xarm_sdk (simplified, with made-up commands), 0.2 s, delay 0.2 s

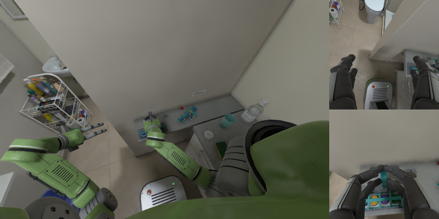R 492 -36 1016, 81 -1 -58, -1 -100 0, 0, tips 19 -7 146, 18 6 146, -18 12 147, -18 -13 147. L 448 288 1077, 55 -25 -80, 8 -94 34, 126, tips 18 74 147, 18 -74 147, -18 -74 147, -18 74 147. Base. Head -16 53. Camera 103 -20 1621, 58 -17 -80, -28 -96 0
right.set_servo_cartesian([491.7, -36.0, 1015.7, -179.8, -54.2, -0.6])
right.set_gripper_position(0)
right.move_thumb(18.6, -7.5, 145.8)
right.move_index(18.4, 5.7, 145.7)
right.move_middle(-18.4, 12.2, 147.3)
right.move_ring(-18.4, -13.4, 147.2)
left.set_servo_cartesian([448.4, 288.5, 1077.0, 157.1, -29.5, 16.5])
left.set_gripper_position(850)
left.move_thumb(18.4, 74.0, 146.6)
left.move_index(18.4, -74.1, 146.5)
left.move_middle(-18.4, -74.1, 146.5)
left.move_ring(-18.4, 74.1, 146.5)
base.move(0.0, 0.0, 0.0)
head.move(-16.0, 52.9)

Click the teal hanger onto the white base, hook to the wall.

right.set_servo_cartesian([491.4, -35.5, 1010.3, -179.9, -54.2, -0.3])
right.set_gripper_position(1)
right.move_thumb(18.6, -5.6, 145.1)
right.move_index(18.4, 2.4, 144.1)
right.move_middle(-18.4, 4.2, 144.4)
right.move_ring(-18.4, -5.4, 144.2)
left.set_servo_cartesian([448.1, 288.3, 1077.1, 157.1, -29.6, 16.5])
base.move(-0.1, 0.0, 0.0)
